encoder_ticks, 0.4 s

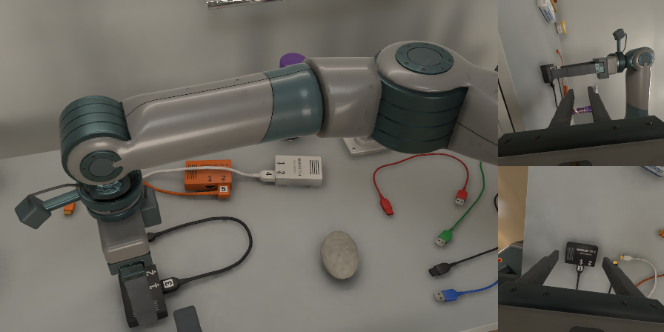R joints 89 2 -89 51 88 -90 -2, 752 8 50, 0 0 -100, 77 -64 0, 102. L joints 15 24 -25 126 -149 35 -87, 629 54 112, 76 -65 0, 0 0 100, 32. Torso joints 661. Camera 427 256 662, 36 -60 -72, -86 -52 0
3061,2072,1041,2624,3050,1019,2030,102,2218,2319,1769,3485,358,2450,1054,32,661

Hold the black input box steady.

3031,2070,1036,2620,3031,1043,2028,102,2218,2319,1769,3485,359,2450,1054,32,661
